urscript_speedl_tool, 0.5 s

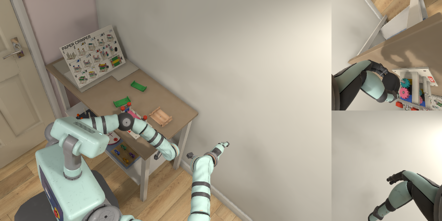R 339 1051 614, 34 88 34, 62 -48 62, 81, tips 13 -10 103, 18 89 104, 3 90 105. L 49 1287 854, -74 4 68, -51 -70 -51, 41, tips 13 -12 104, 20 -66 105, 5 -66 105. Base. Camera 1363, 7 78 62, 100 -9 0

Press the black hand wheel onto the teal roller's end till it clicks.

speedl(in_tool([0.001, 0.000, -0.001, 0.00, 0.00, 0.00]), a=5) # right
rq_move(0) # right
set_thumb([0.000, 0.000, 0.000]) # right
set_index([0.000, 0.000, 0.000]) # right
set_middle([0.000, 0.000, 0.000]) # right
speedl(in_tool([0.028, -0.019, 0.044, -0.04, -0.06, 0.02]), a=5) # left
rq_move(170) # left
set_thumb([0.000, 0.000, 0.000]) # left
set_index([0.000, 0.000, 0.000]) # left
set_middle([0.000, 0.000, 0.000]) # left
set_base([0.000, 0.000, 0.000])
